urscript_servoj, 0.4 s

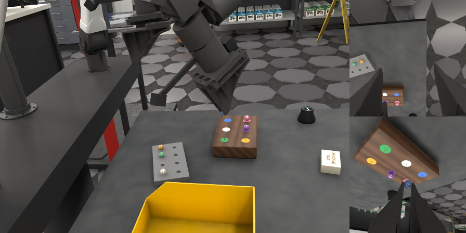R joints 31 26 99 23 91 -2, 455 -66 75, 46 25 -85, -54 84 -4, 11. L joints 46 16 88 72 91 43, 269 44 167, 6 -4 -100, 5 100 -3, 75. Camera 453 -651 363, -15 88 -45, 99 11 -10
servoj([0.5485, 0.4470, 1.7362, 0.4094, 1.5944, -0.0428]) # right
rq_move(217) # right
servoj([0.8055, 0.2759, 1.5368, 1.2569, 1.5918, 0.7577]) # left
rq_move(0) # left

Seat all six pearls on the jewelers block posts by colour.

servoj([0.6013, 0.6054, 1.4963, 0.5306, 1.6111, -0.0073]) # right
rq_move(226) # right
